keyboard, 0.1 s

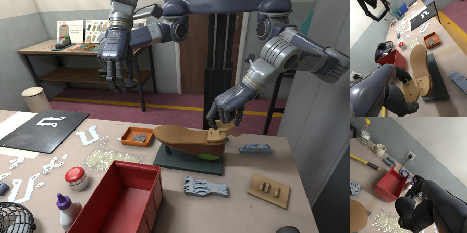R -156 234 527, -1 100 0, -24 0 -97, 50, tips 16 15 124, 24 78 125, 6 81 125, -10 43 56, -22 42 51. L 135 373 495, 0 100 -1, 100 0 9, 51, tips 14 -13 125, 23 -79 125, 6 -80 125, -10 -43 56, -22 -42 51. Base. Camera 566, -3 56 82, 100 6 0

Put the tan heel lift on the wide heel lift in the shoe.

R> x15 L> a4 f3 w4 e3 x14
